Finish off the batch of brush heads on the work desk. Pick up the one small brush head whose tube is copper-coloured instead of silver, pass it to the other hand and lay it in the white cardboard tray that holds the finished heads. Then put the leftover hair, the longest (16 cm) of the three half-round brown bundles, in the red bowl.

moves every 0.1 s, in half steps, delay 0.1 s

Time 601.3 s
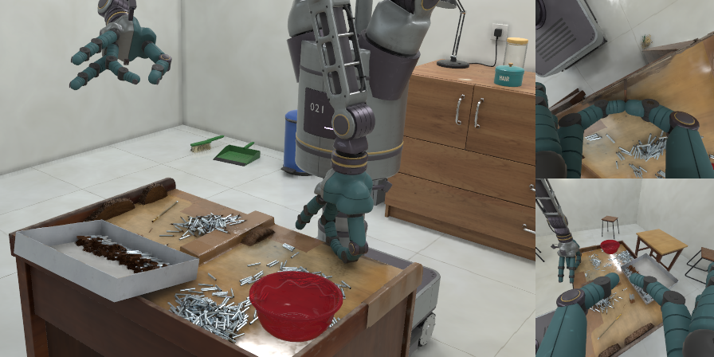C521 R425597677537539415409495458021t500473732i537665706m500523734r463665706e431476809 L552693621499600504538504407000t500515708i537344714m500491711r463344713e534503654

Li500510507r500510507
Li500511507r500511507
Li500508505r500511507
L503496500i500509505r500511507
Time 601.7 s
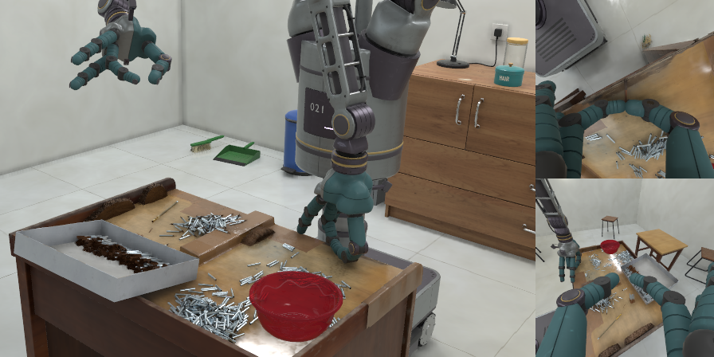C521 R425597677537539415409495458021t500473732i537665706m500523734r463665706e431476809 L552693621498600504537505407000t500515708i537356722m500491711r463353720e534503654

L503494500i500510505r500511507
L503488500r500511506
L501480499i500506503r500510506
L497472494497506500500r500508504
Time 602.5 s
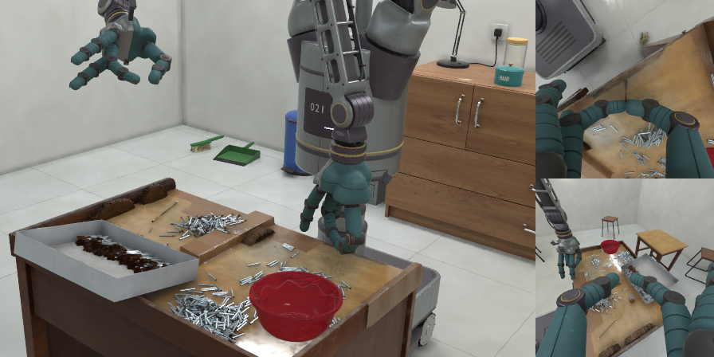C521 R425597677537539415409495458021t500473732i537665706m500523734r463665706e431476809 L549685619497600502527503404000t500515708i537368728m500491711r463369729e534494657

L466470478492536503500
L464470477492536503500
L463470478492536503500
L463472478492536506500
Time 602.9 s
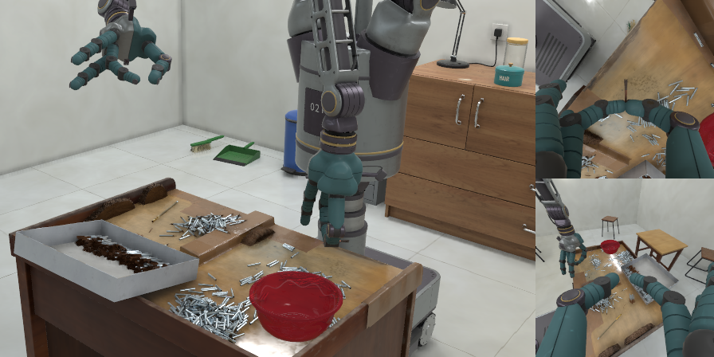C521 R425597677537539415409495458021t500473732i537665706m500523734r463665706e431476809 L541679614496600497501497400000t500515708i537368728m500491711r463369729e536489660

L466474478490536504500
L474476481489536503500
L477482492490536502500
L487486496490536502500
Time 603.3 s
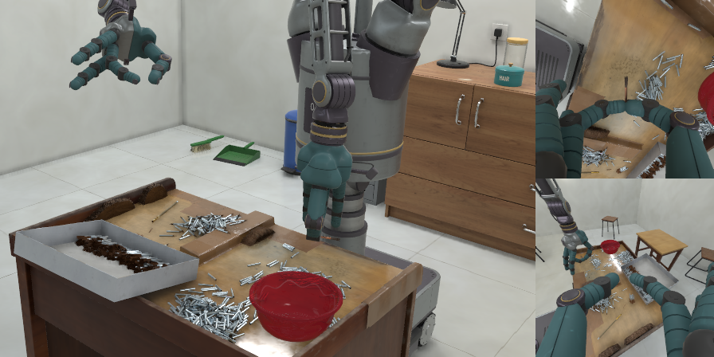C521 R425597677537539415409495458021t500473732i537665706m500523734r463665706e431476809 L534674609493599492473490404000t500515708i537368729m500492710r463369729e541484659

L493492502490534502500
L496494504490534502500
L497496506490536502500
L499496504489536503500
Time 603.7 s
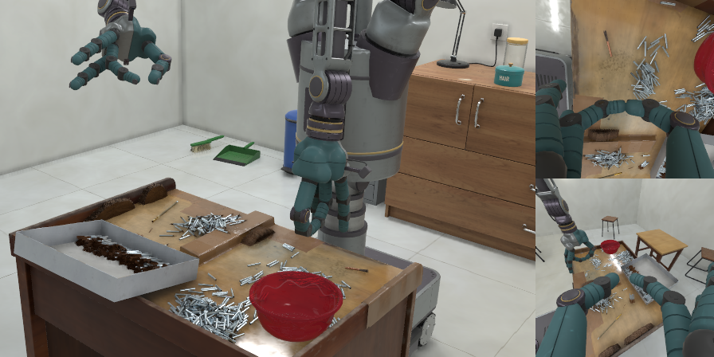C521 R425597677537539415409495458021t500473732i537665706m500523734r463665706e431476809 L531673609491599486449483416000t500515708i537368729m500491710r463369729e555480651

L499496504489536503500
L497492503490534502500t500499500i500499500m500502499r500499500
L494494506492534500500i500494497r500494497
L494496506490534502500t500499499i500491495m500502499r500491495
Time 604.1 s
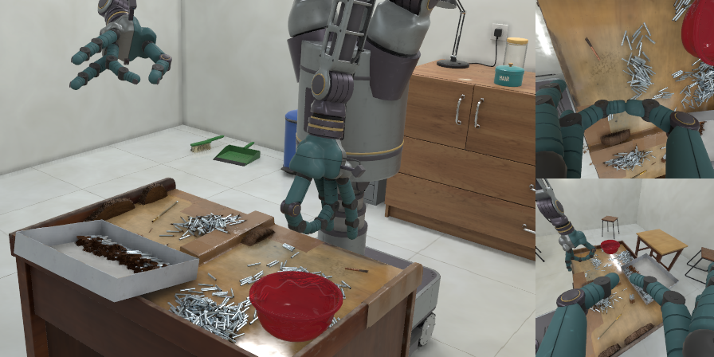C521 R425597677537539415409495458021t500473732i537665706m500523734r463665706e431476809 L530672610487597480426477437000t500515708i537367728m500491711r463367728e570481643

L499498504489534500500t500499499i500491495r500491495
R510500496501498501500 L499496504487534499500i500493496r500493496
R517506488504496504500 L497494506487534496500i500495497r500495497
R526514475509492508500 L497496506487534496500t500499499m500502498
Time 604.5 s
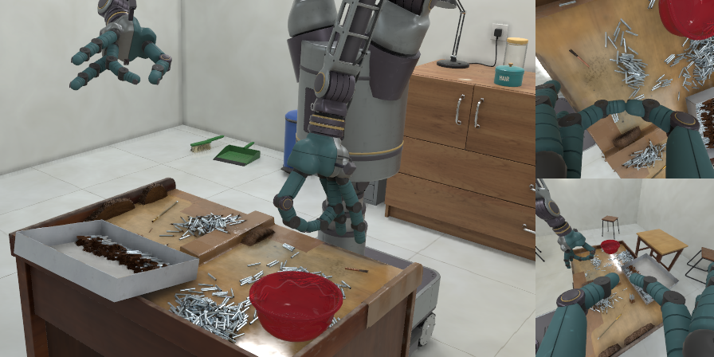C521 R426598676537539416410494457021t500473732i537665706m500523734r463665706e431476808 L529672611483595475413474458000t500516708i537358723m500491711r463358723e577483640

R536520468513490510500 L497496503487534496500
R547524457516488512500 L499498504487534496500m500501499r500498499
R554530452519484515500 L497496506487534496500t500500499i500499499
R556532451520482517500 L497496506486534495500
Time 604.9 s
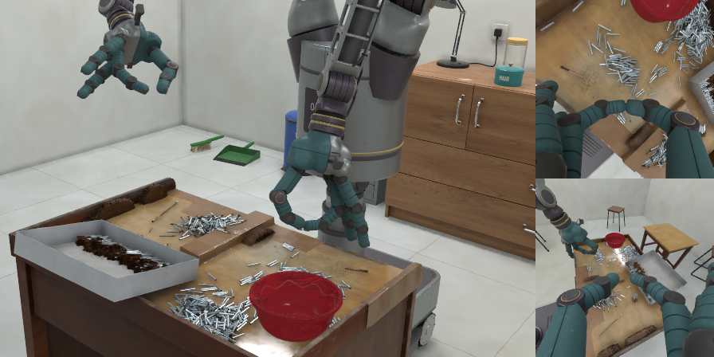C521 R434603669541549423414492449021t500473732i537665706m500523734r463665706e432474797 L528672611480593470404475485000t500516708i537356722m500491710r463355721e578484639

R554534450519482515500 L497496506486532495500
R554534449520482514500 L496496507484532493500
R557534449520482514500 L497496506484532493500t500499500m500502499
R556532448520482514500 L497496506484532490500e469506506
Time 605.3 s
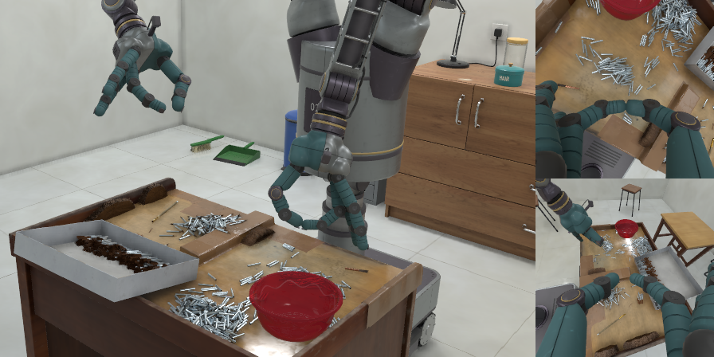C521 R445612658546562437423493437021t500473732i537665706m500523734r463665706e435473779 L526671612477591465403480512000t500516707i537355721m500491710r463354721e576485639

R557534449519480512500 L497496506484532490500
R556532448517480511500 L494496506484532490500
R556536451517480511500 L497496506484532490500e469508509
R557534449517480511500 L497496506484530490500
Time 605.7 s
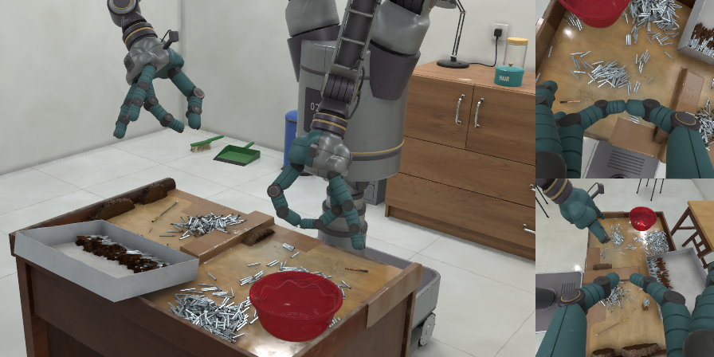C521 R457620648550573453434497425021t500473732i537665706m500523734r463665706e441475757 L526671613474588461408489537000t500516707i537355721m500491710r463355721e571485640

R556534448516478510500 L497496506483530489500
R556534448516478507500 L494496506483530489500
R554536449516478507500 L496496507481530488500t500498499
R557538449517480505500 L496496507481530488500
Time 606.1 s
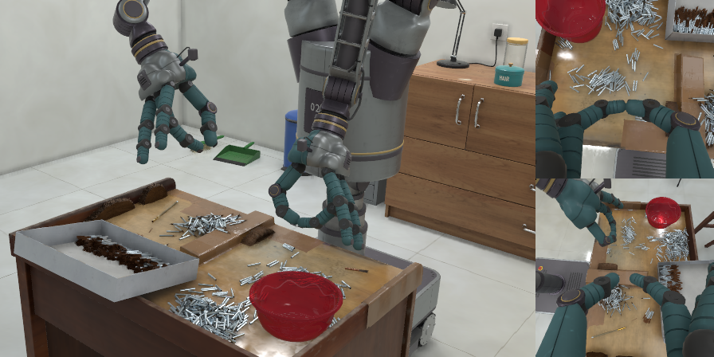C521 R468629638553580471448505415021t500473732i537665706m500523734r463665706e450482735 L524670613471585456419502559000t500516707i537355721m500491710r463355721e564487642

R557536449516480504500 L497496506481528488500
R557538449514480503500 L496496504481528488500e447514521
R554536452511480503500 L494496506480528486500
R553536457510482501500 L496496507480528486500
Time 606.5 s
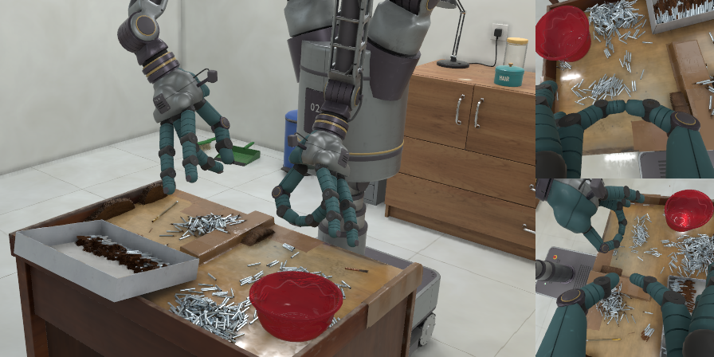C521 R481639626556583493464517408021t500473732i537665706m500523734r463665706e461496715 L523670614467581451438520576000t500516707i537355721m500491710r463355721e555489646

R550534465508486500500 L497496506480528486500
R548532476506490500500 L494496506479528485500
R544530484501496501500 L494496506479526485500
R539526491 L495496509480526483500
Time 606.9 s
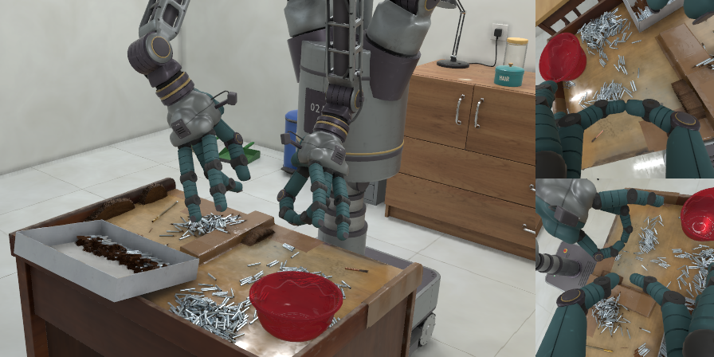C521 R491646620556583503472523407021t500473732i537665706m500523734r463665706e469509705 L522670615465577447458538583000t500516707i537355721m500491710r463355721e545492650

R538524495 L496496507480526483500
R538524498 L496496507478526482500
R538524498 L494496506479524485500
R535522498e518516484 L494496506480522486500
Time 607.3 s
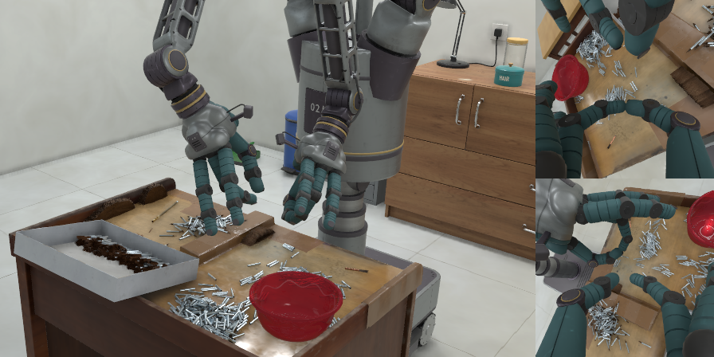C521 R499652619556583502471522407021t500473732i537665706m500523734r463665706e471511702 L521669616463573443481554582000t500516707i537355721m500491710r463355721e535496657

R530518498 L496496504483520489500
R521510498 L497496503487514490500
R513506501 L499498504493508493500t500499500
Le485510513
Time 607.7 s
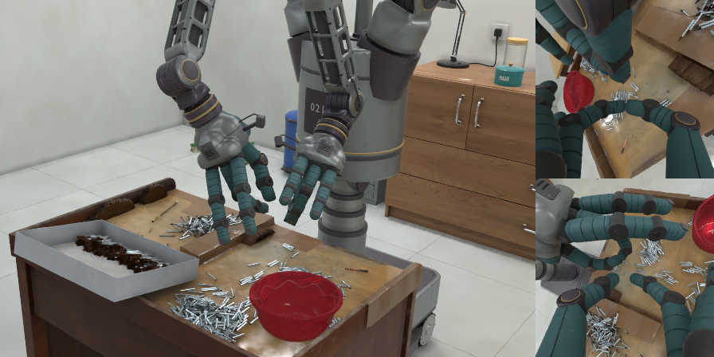C521 R504656618556583502471522407021t500473732i537665706m500523734r463665706e474512700 L520669616461571441494562578000t500516707i537355721m500491710r463355721e528500661

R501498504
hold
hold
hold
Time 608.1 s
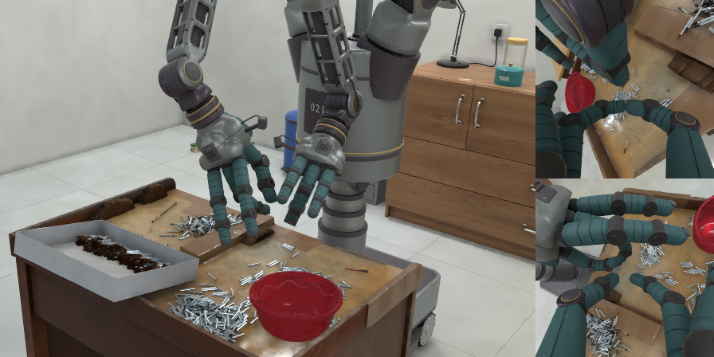C521 R504656618556583502471521407021t500473732i537665706m500523734r463665706e474511701 L520669616461571441494562578000t500516708i537355721m500491710r463355721e527500662

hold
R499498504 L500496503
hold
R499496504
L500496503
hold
